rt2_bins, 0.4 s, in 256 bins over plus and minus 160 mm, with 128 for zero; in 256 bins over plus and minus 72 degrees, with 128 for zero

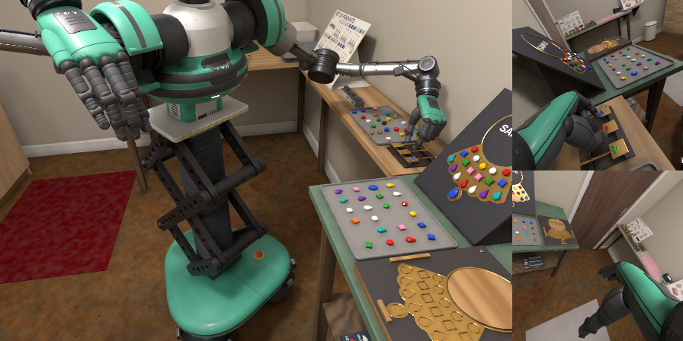R 343 -377 1155, 0 0 -100, 100 0 0, 96, tips 15 -12 123, 21 106 124, 4 106 125, -13 107 122, -28 104 102. L 505 368 849, -16 -27 -95, -78 63 -5, 15, tips 15 -26 125, 15 -68 125, 6 -43 74, -10 -40 66, -21 -39 60. Base. Camera 780 -553 1334, -59 59 -55, 73 69 -4

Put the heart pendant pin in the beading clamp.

0 128 128 128 128 128 128 0 128 128 128 128 128 128 128 128 128 128 128 128 128 128 128 127 127 124 128 128 128 215 128 128 128 128 128 128 128 128 128 128 128 128 128 128 128 128 128 128
